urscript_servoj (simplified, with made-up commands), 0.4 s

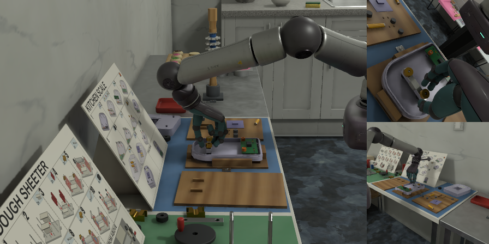R joints -53 69 -54 63 -148 -101 -35, 515 198 57, 1 1 -100, -77 -63 -2, 24, tips 15 28 125, 24 66 125, 6 66 125, -10 40 66, -21 39 60. Torso joints 638. Base. Camera 60 1636 641, 33 -89 -33, -94 -34 -2
servoj([-0.9183, 1.1993, -0.9448, 1.0989, -2.5780, -1.7616, -0.6096])
rq_move(192)
set_thumb([0.015, 0.028, 0.125])
set_index([0.024, 0.066, 0.125])
set_middle([0.006, 0.066, 0.125])
set_ring([-0.010, 0.040, 0.066])
set_little([-0.021, 0.039, 0.060])
set_torso([0.638])
set_base([0.000, 0.000, 0.0000])

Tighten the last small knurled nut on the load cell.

servoj([-1.3161, 1.2587, -1.2519, 1.4720, -2.5890, -1.2250, -1.5795])
set_middle([0.006, 0.067, 0.125])
set_ring([-0.010, 0.040, 0.065])
